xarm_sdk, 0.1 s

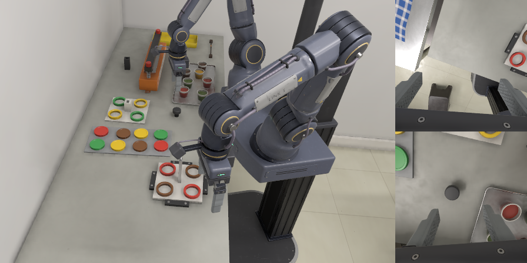R 309 -280 152, 0 0 -100, 0 -100 0, 62. L 372 399 301, 0 0 -100, 0 -100 0, 110. Base. Camera 587 934 962, -23 -73 -65, -97 24 8
right.set_servo_cartesian([309.1, -280.4, 152.0, -179.8, 0.1, 0.1])
right.set_gripper_position(482)
left.set_servo_cartesian([371.8, 398.6, 301.4, 179.9, 0.1, 0.0])
left.set_gripper_position(850)
base.move(0.0, 0.0, 0.0)

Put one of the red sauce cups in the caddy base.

right.set_servo_cartesian([285.1, -326.6, 130.5, -180.2, 0.2, 0.0])
left.set_servo_cartesian([371.8, 398.6, 301.3, 179.9, 0.1, 0.0])
